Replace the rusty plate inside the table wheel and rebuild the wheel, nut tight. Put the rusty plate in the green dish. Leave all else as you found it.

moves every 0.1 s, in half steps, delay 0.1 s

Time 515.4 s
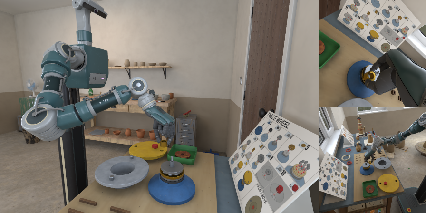C509 R508556392500600500595500468012t516527624i516563626m507545563r490542556l478542551e409535377

R531512439
R518508464
hold
hold
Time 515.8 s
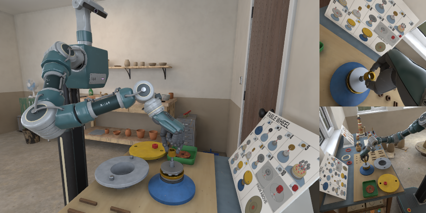C509 R514559380500600500595500468012t516527624i516563626m507545563r490542556l478542551e411532375

hold
hold
hold
R501504503
R502508501
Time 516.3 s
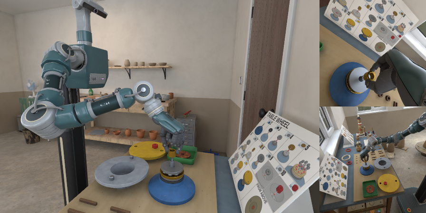C509 R513559380500600500595500468012t516527624i516563626m507545563r490542556l478542551e411532375

R502510501
R500510500
R500510500
R499510502
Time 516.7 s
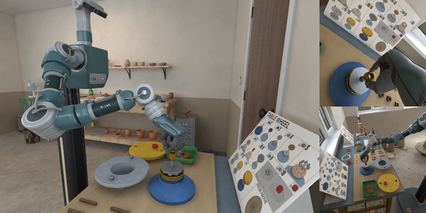C509 R514561380500600500595500468012t516527624i516563626m507545563r490542556l478542551e411533376

R500510504
R498510503
R499510502
R499510502
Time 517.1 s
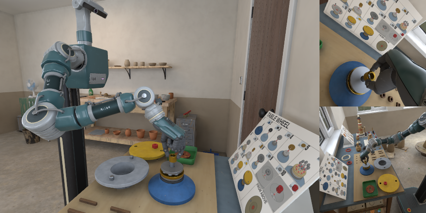C509 R514563380500600500595500468012t516527624i516563626m507545563r490542556l478542551e410534376

R498512503
R498498503
hold
hold
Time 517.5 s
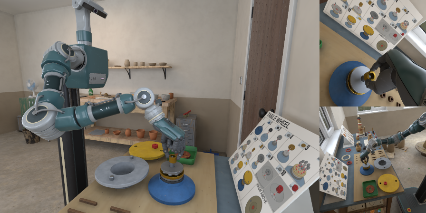C509 R514564379500600500595500468012t516528624i516563626m507545563r490542556l478542551e410534376

hold
hold
hold
hold
R501500503
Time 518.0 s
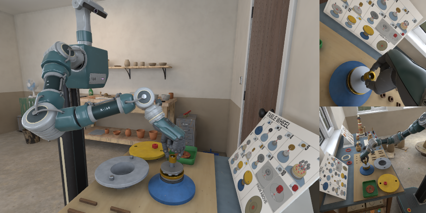C509 R514564380500600500595500468012t516528624i516563626m507545563r490542556l478542551e410534376

R501502503
R498504503t500518495r500501500
R498504503
hold
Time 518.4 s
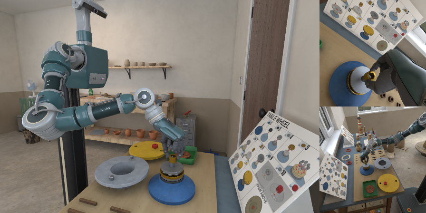C509 R514564380500600500595500468012t515528624i516564626m507545563r490543556l478542551e410534376

hold
R498502503
R498500503
R499500502
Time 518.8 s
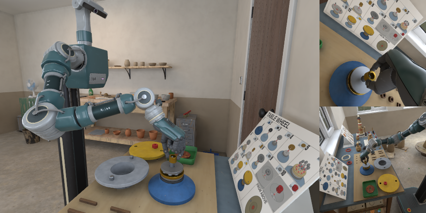C509 R514564380500600500595500468012t515528624i516564626m507545563r490543556l478542551e410534376

R497498501
R497496501
R497498501
R496496502
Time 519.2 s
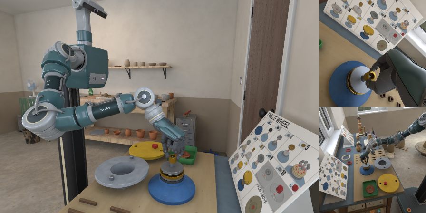C509 R514564379500600500595500468012t515528624i516563626m507545563r490543556l478542551e410534376

Rt503518495
hold
R498500503
R498504503
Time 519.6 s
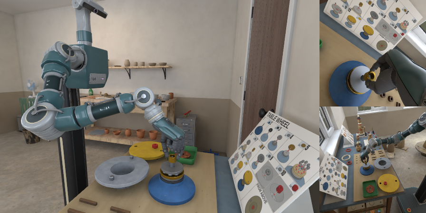C509 R514564379500600500595500468012t516527624i516563626m507545563r490543556l478542551e410534376

R498504503
R499504502
R499504502
R498504503
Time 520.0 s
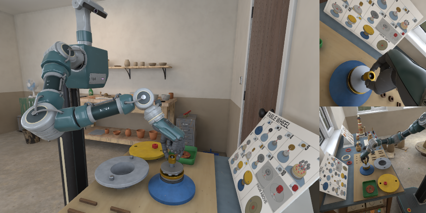C509 R514564379500600500595500468012t516527624i516563626m507545563r490543556l478542551e410534376

hold
R499502502
R499502502500500500500
R499502502
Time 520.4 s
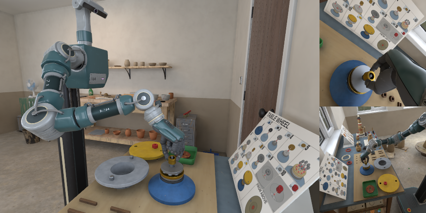C509 R514565380500600500595500468012t517527624i516563626m507545563r490543556l478542551e409534377

R498502503
R498502503
R499504502500500500500t500519494
R499504502
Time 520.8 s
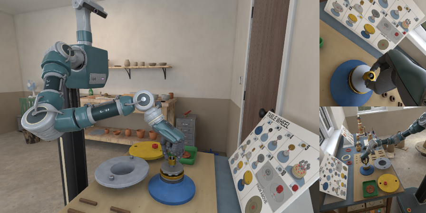C509 R514566380500600500595500468012t517527624i516563626m507545563r490543556l478542551e409534377

R498504503
Rt500518495
R499502502
R499502502
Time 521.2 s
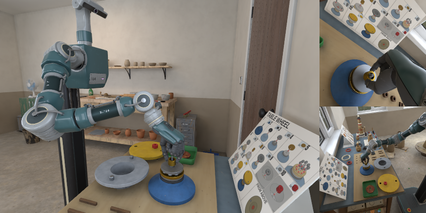C509 R514567380500600500595500468012t516528624i516563626m507545563r490543556l478542551e409535377

R499502502502500501500
R499502502
R499502502
hold
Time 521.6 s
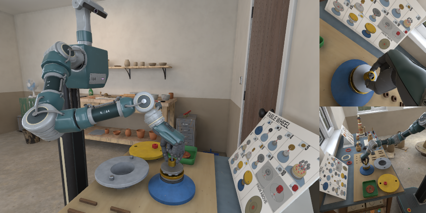C509 R514568380499600501595501468012t516527624i516563626m507545563r490543556l478542551e409535377

R498502503
hold
R499502502
R499502502
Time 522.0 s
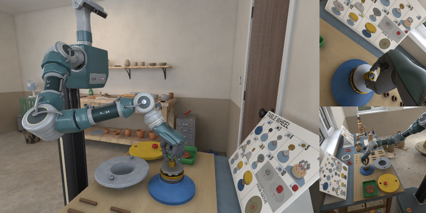C509 R514568380499600501595501468012t516527624i516563626m507545563r490543556l478542551e409535377

R498504503
hold
R499502502
R501502503
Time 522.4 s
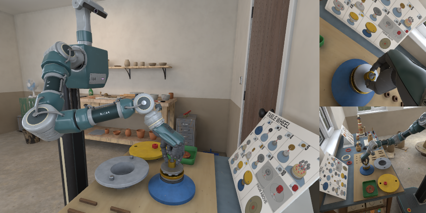C509 R514569380499600501595501468012t516527624i516563626m507545563r490543556l478542551e409535377

R498504503
R498504503
R499504502
R499506502
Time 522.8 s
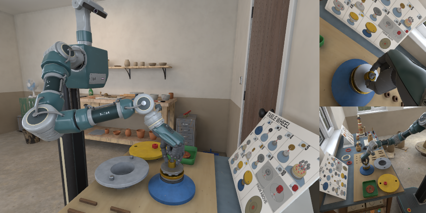C509 R514569380500600501595501468012t515527624i516563626m507545563r490543556l478542551e409535378

R498504503498500499500
hold
hold
R499498502500500500500
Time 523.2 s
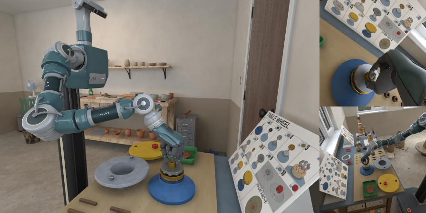C509 R514569380500600501595500468012t515527624i516563625m507545563r490543556l478542551e409536378

hold
hold
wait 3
R498504503
R498510503
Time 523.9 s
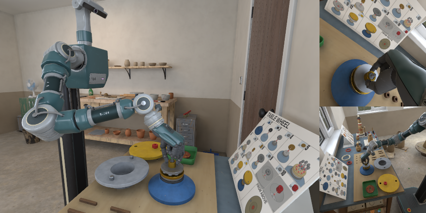C509 R514569380500600501595500468012t515527624i516563625m507545563r490543556l478542551e409536378

R498514503
R499498502
hold
hold
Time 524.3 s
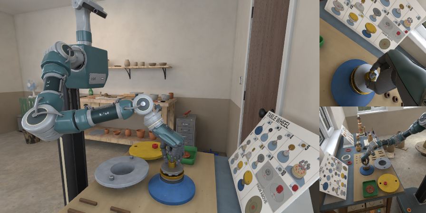C509 R514569380501600501595499468012t515527624i516563625m507545563r490543556l478542551e409536378

hold
hold
hold
hold
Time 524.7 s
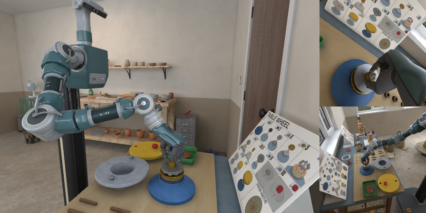C509 R514569380500600501595500468012t515527624i516563625m507545563r490543556l478542551e409536378

hold
Rt501510498i501491498
R498496503t500501500i500499500
R499494502t500499500i500501500
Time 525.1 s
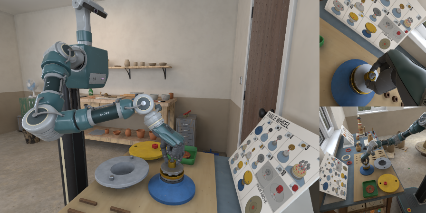C509 R514569380500600501595500468012t515527624i516563626m507545563r490543556l478542551e409536378

R499490502t500499500i500501500
R499472502t500498500i500502500
R500452504t500498500i500502500
R500444504t500493500i500508500m500499504r500498502l500499501
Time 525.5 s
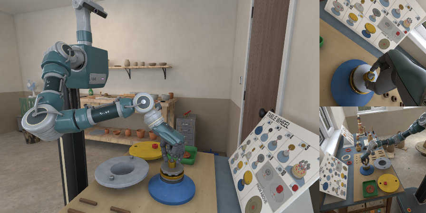C509 R514567380500600501595500468015t515525625i515565626m507545563r490543556l478542551e409535377

R500450504t500488500i500513500m500499506r500499504l500499503
R499466502t500490500i500512500m499500507l500499503
Rm499500506r500499507l501499506
Ri500503499m500500505l501499505
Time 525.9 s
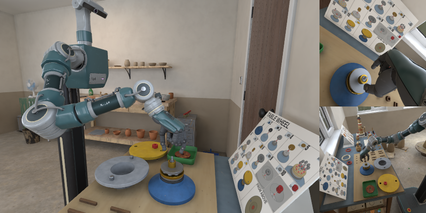C509 R514557380501600501595500468031t515515625i515577626m507544568r490542560l478541554e411532375

Rm500500504
Rr500500502
Ri500502501
Rt500495501i501508502m499501512r500499505l500499501
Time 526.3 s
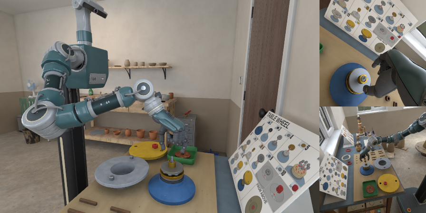C509 R514557380500600501595500468035t515513625i515580625m506544574r490540565l479540559e411532375

Rt500486501i503516501m499510532r499501525l501497514
Rt500479499i505520499m498538547r497526550l499509538
Rt500481497i504516497m499559537r498560549l495541547
Ri503509498m499552518r499560529l491561530
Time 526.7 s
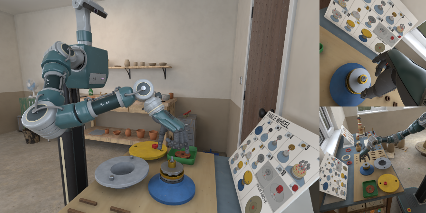C509 R514557380500600501595500468072t515496625i519600626m505565617r489550606l479540587e411532375

Rm500526502r500536507l494554506
Rm500510500r500515498l499528494
Rm500503500r500508499l501511495
hold
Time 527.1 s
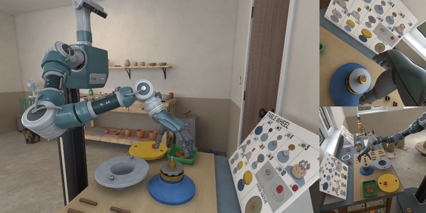C509 R514557380500600501595500468096t515488623i521606624m504605626r488602622l472601604e411532375

hold
hold
R499496506495484504500t500509502i500498501m500498500r500498500l500499501
R498492511489468510500t500514502i500492501m500492500r500492500l500494503
R499488513482448517500t500517501i500489501m500489500r500489500l500491505
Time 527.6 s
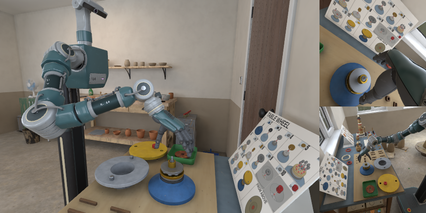C509 R514557381499600500596501471096t515489623i521605624m504606626r488606622l472604602e411532375

R497490517479436522500t500512500i500487500m500489500r500489500l500490505
R497488520478430524500t500510500i500489500m500489500r500489500l500489503
R495488520478428524500t500506500i500489500m500488500r500489500l500489502
R495488520478426524500t500506500i500495500m500488500r500489500l500496500
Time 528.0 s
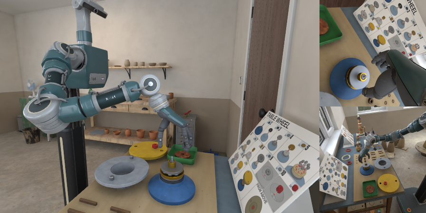C509 R513555383489598483599513511069t515507624i521590625m504592626r488592622l473590609e417526372

R493490519478426524500i500496500m500495500r500496500
R492492521478426524500t501500500i500500499m500500499r500496500l500499499
R492494521478428524500t501509499i500494499m500499499
R492498521478428524500t500501500i500498500m500497500
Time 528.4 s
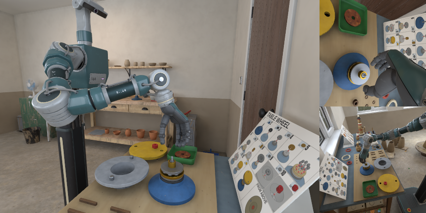C509 R512553385487591461577534554056t515512624i521583625m504583625r488583622l473585609e424519371

R492502521477428526500t500507499i500496500m500497500
R490504520477426526500t499497500i500500501
R488504519478426524500
R489504517480428525500
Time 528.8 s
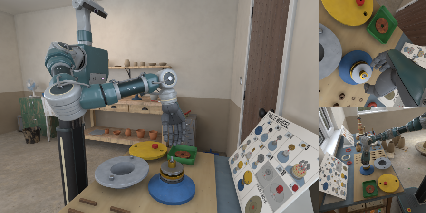C509 R511553388497581442535555576048t515518624i521580625m504580625r488581622l473583609e432515372

R491502515479434522500
R492502514484446518500
R492502509487460513500t500499500
R494500506493478507500
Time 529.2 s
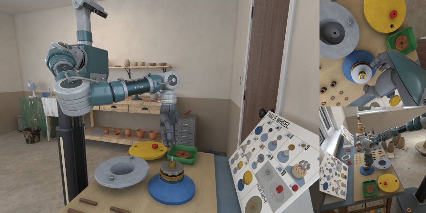C509 R510554391514573433491568573051t515514624i521580626m504580625r488581622l473583609e436513373

hold
hold
hold
R481498512
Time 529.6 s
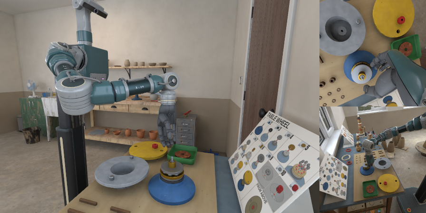C509 R509554391518572433481570569052t515513624i521580626m504580625r488581622l473583609e437512374

R457498523
R431498535
R415498542
R406498545e456498473
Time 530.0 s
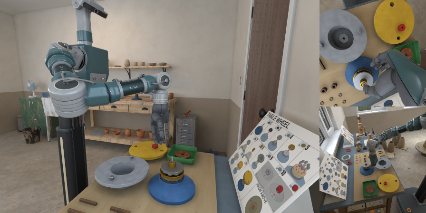C509 R500554396518572433482570569052t515513624i521580626m504580625r488581622l473583609e433513372

R405500547e458488469
R404506549
R404516549502502501500
R410532546
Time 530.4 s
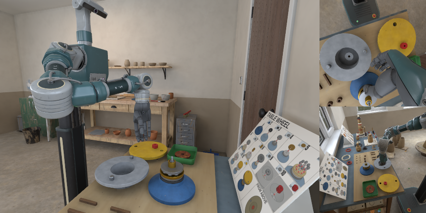C509 R481555405518572433482570569052t515513624i521580626m504580625r488581622l473583609e424513367

R418548541
R428564536
R442570530
R457562523
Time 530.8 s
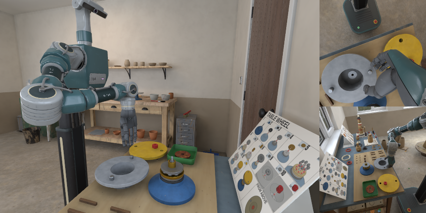C509 R465566413518572433482570570052t515513624i521580626m504580625r488581622l473583609e416518366

R473546516
R486524510
R495508504
hold
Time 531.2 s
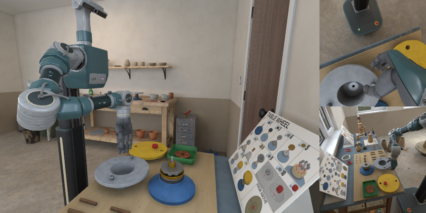C509 R460574415517572433482569570052t515513624i521580626m504580625r488581622l473583609e412522367

R499500502
hold
R499510502
R499526497500498500500
R499544490
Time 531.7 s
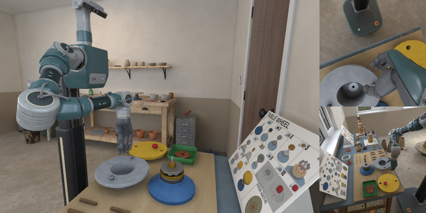C509 R460575415517572433482569570052t515513624i521580626m504580625r488581622l473583609e412522367

R501552479
R507546466
R511526455
R511512455
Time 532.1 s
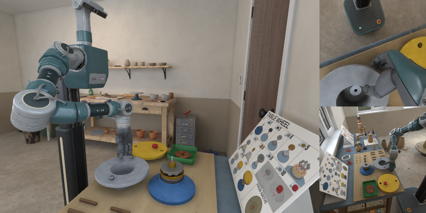C509 R461585409518572433481569570052t515513624i521580626m504580625r488581622l473583609e408523367

R509510463
R506512475
hold
hold
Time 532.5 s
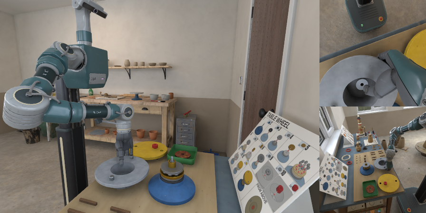C509 R463587402518572433481569570052t515513624i521580626m504580625r488581622l473583609e406520364

hold
R499502502t500505501i500495500m500496501r500495500l500494500
R499504502
R499506502t500505500i500495499m500496500r500495500l500494500
R499508502t500505500i500494500m500495500r500495500l500494500
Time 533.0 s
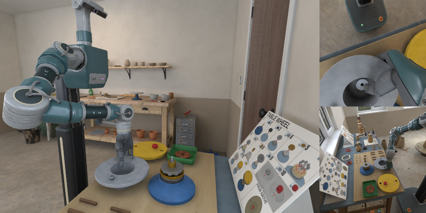C509 R463588402518572433481569570044t515517625i521576626m504576625r488577622l473578609e405520364

R498508499t500505500i500495500m500495500r500494500l500494500
R498508499t500504500i500495500m500496500r500494500l500495500
R498506499t500505500i500494500m500496501r500494500l500495500
Rt500505500i500494500m500496501r500494500l500495500
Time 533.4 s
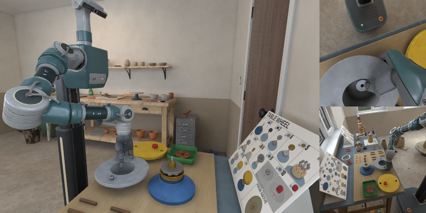C509 R463589402518572434481569570032t515523625i521570625m504568625r488570622l473571609e405520364

Rt500505500i500495500m500496501r500494500l500495500
Rt500506500i500500499m500495500r500494500l500495500
R500500500t500506500i500502500m499500500r500494500l500496500
Rt500501500i500499500m500499500r500495500l500495500
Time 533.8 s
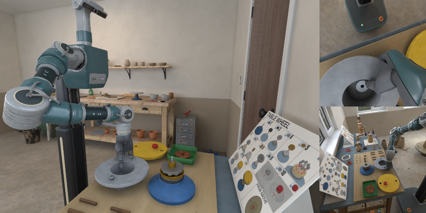C509 R463589402518572433481569570022t515528625i521566625m504564626r488563622l472565609e405521365

R500500500t502520493i500488497m500493497
R500500500498500499500t505539481i499477492m501487495
Rt508549469i499473488m501482492
Rt507545472m501481492
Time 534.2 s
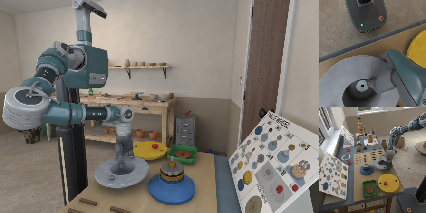C509 R463589402518572433481569570013t516535622i521562624m504564625r488559622l472561609e405521365

Rt506542475m500481491l501497499
R499500502t505541476
Rt506542475
hold
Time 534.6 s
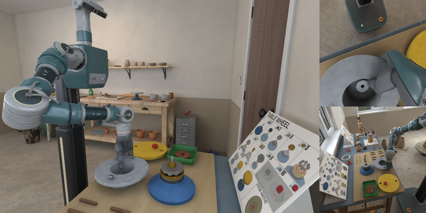C509 R463589402518573434481569570013t515535622i519562624m503563625r488559622l473559608e405521364

Ri501475489l500500501
hold
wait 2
R499492502494500499500
R499486502492500497500
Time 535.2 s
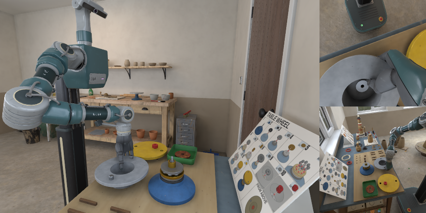C509 R463589402518573434481569570012t516535622i521561624m503563625r488559622l473560609e405521365

R499480502t505542475l499499499
R498476503
R498482503
R500484504t504541476m502481491l500498500
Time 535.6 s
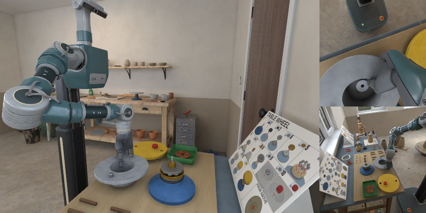C509 R463587402518572432481570569013t516535622i521562624m503564625r488559622l472559608e405520364

hold
R500490504495500497500
hold
Rl501500500
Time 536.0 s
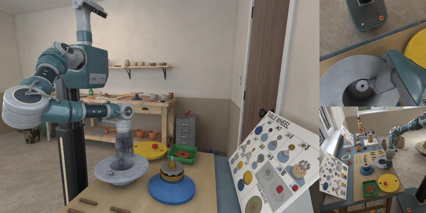C509 R463586402519571432482571569013t516535622i522562624m503564625r488559622l472559609e405520364

R500496504496500500500
hold
Rt504541477l501497499
R500484504
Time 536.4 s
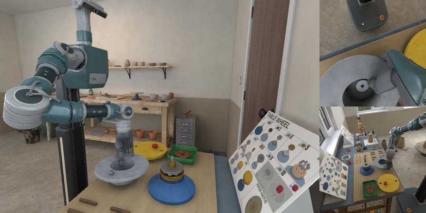C509 R463586402518571432482571568013t516535622i522562624m503564625r488559622l472560609e406520364

R501468503
R506448501
R509430501498500499500
R516418501
